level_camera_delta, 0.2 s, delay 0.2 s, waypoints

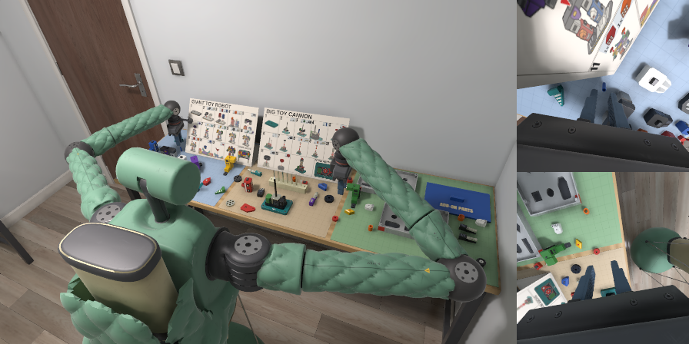R 224 846 931, 0 100 0, -44 0 -90, 30. L -545 996 1579, -7 100 2, -19 1 -98, 21. Camera 1058, -6 62 78, 99 10 0

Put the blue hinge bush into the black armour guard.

R500500500500500500500 L499500500500500500500
